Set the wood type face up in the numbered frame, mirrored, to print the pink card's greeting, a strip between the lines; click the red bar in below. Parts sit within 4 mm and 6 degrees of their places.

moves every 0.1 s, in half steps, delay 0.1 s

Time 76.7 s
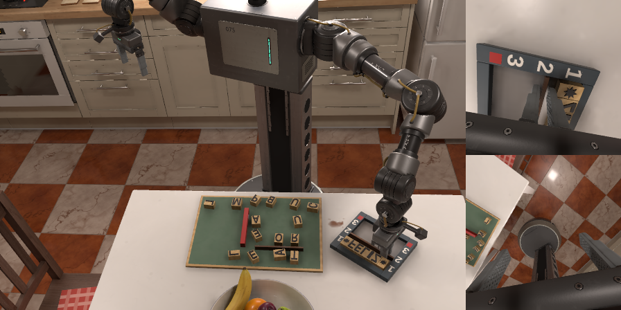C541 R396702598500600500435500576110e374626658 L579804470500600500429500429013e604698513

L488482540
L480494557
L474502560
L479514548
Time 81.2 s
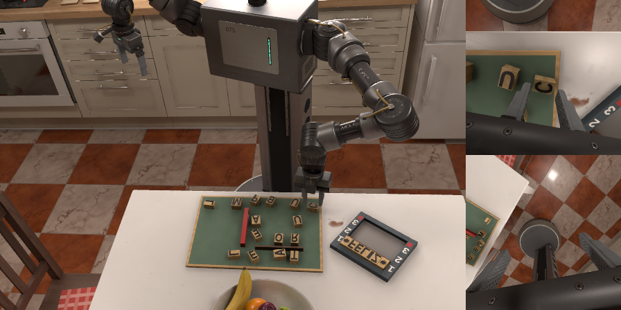C541 R396702598500600500435500576110e374626658 L532798522500600500593500464041e584703504

L502526502
L500528502
L500520500500498500500
L500510500
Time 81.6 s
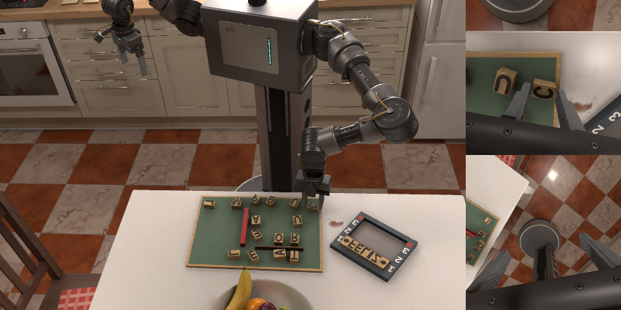C541 R396702598500600500435500576110e374626658 L532803522500600500594500465041e583706505

L500504500500500500500
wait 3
L500500500500500500490
hold
hold
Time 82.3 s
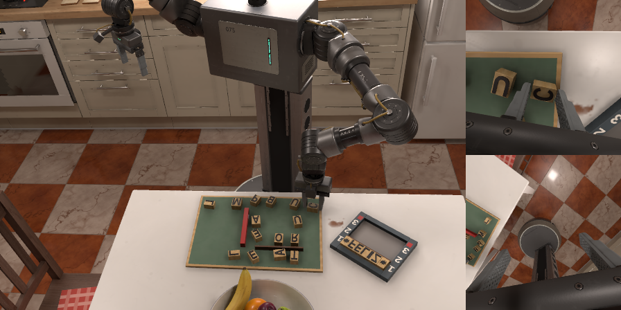C541 R396702598500600500435500576110e374626658 L532804522500600500594500465041e583706505

hold
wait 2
L500494500500500500494
L500484500
L500474500
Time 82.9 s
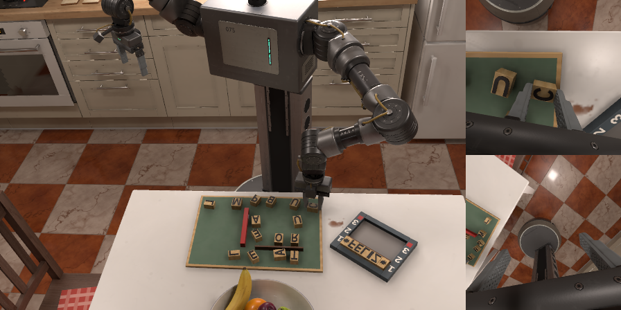C541 R396702598500600500435500576110e374626658 L532803522500600500594500465035e584706505

L500466500
L502464500500502500500
L503464495500508500500
L511472490500520498500
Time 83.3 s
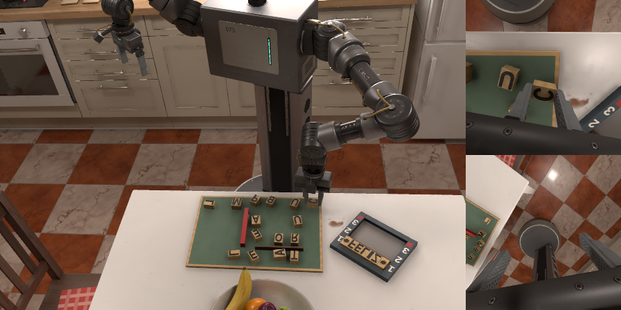C541 R396702598500600500435500576110e374626658 L532796522500600500593500464035e585701505

L518478483500534500500
L529486476502550500500
L538490466500566500500e543480516
L545494461500578500500
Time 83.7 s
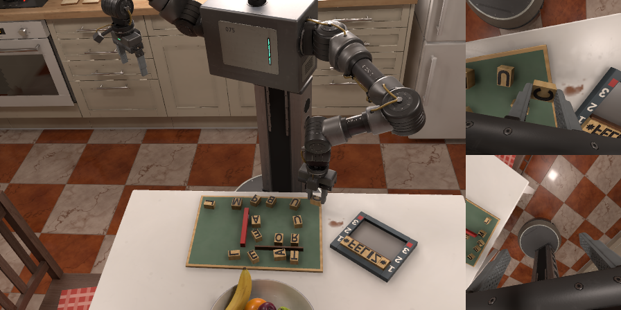C541 R396702598500600500435500576110e374626658 L537792518500600501580500440035e592698507

L548494457500588500500
L552496454500594500500
L554500454498596500500
L552504454498596500500
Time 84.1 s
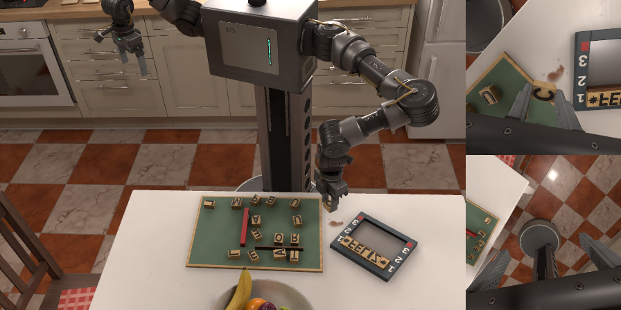C541 R396702598500600500435500576110e374626658 L546791509500600501531501405035e602696512

L552508452498596498500e533490519
L550510454500594498500
L549512459500588500500
L543514463500578500500
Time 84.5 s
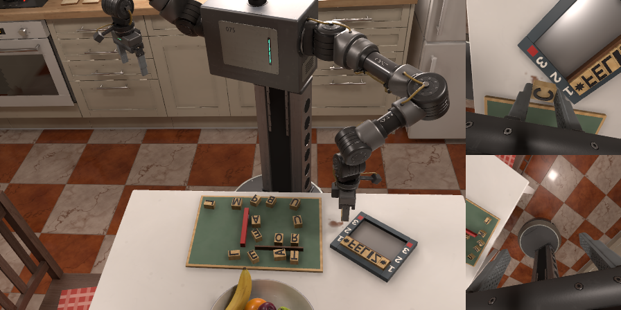C541 R396702598500600500435500576110e374625658 L556793500500600500467500406035e608695516

L536514470498562500500
L525514478498546500500
L516514487500530500500
L507510493500516500500
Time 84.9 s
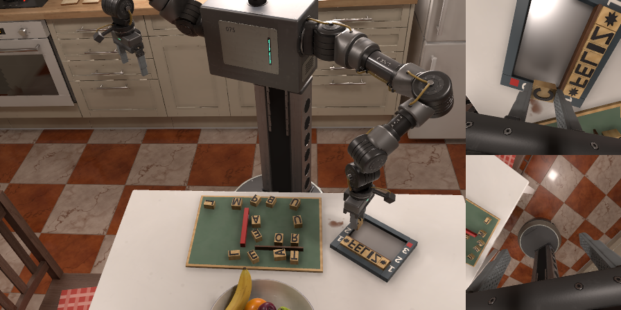C541 R396702598500600500435500576110e374626658 L563796494500600500433500426035e610696517

hold
hold
hold
L500512500
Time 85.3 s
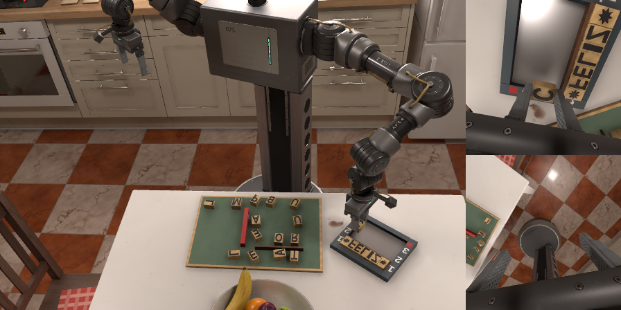C541 R396702598500600500435500576110e374626658 L564797494500600500430500429035e610696517

L498524500
L498530500
L498526500
L498520502
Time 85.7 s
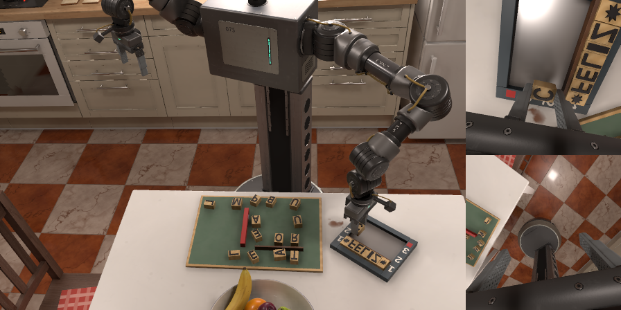C541 R396702598500600500435500576110e374625658 L563802494500600500430500429035e608699516

L496514503
L498510502
L498506502
hold
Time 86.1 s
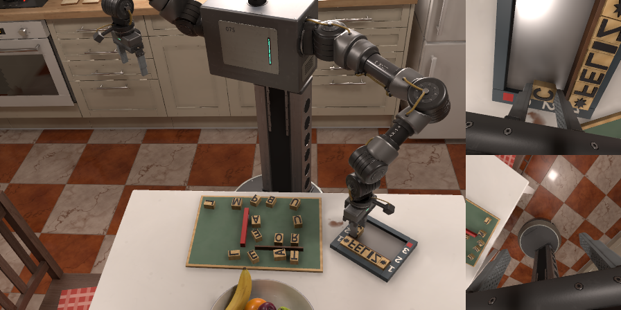C541 R396702598500600500435500576110e374625658 L563805494500600500430500429035e608700516

hold
L498502502500500500510
L498502500500500500506
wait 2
L500492500
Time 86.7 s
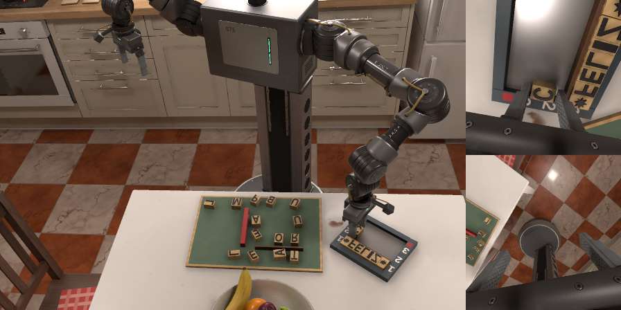C541 R396702598500600500435500576110e374626658 L563805494500600500430500429041e607700516

L500480502
L498468502
L492464503500496500500e500478498
L477466507500488500500e489482492
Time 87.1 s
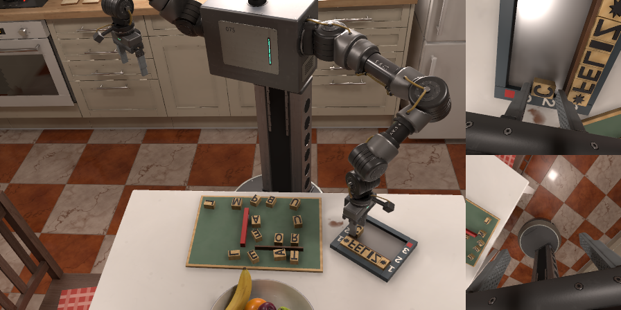C541 R396702598500600500435500576110e374626658 L563801494500600500430500429041e609697516

L459472512500478500500
L438482519500468500500
L421486524502458500500
L403490528502450500500
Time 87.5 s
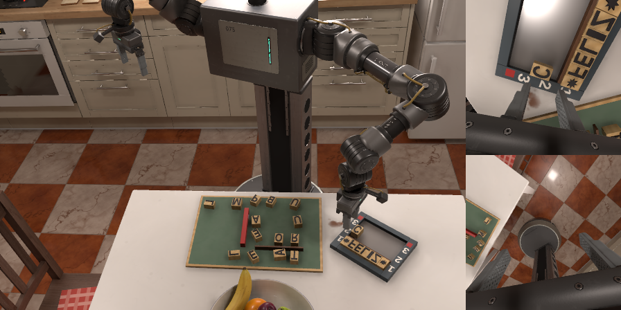C541 R396702598500600500435500576110e374625658 L553795497500600500443500418041e602696512

L393494532500444500500e411506456
L391500532500442500500e401506458
L395502531500444500500
L411508527500450500500
